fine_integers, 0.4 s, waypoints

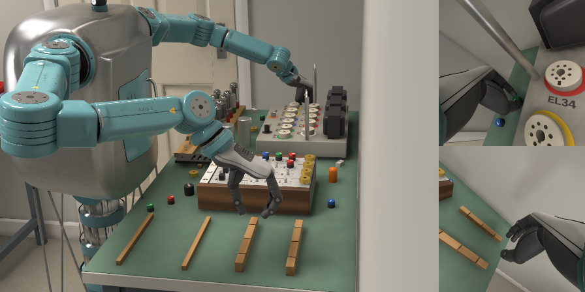R 486 -331 133, -1 0 -100, 100 0 -1, 30, tips 15 24 124, 24 69 126, 6 69 125. L 492 633 23, 0 0 -100, -64 -77 0, 4, tips 15 -32 124, 16 -58 125, 7 -43 69. Base. Camera 675 -1302 643, -23 90 -36, 97 23 -6
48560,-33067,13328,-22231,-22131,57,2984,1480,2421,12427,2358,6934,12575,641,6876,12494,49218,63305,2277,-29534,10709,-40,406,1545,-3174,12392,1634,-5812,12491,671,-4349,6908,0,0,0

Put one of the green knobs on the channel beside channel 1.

48604,-33074,13279,-22283,-22168,-42,2984,1497,2430,12429,2353,6998,12574,659,6867,12471,49218,63303,3276,-29533,10711,-39,0,1627,-4266,12033,1789,-4836,12132,676,-4363,6433,-16,-50,-2
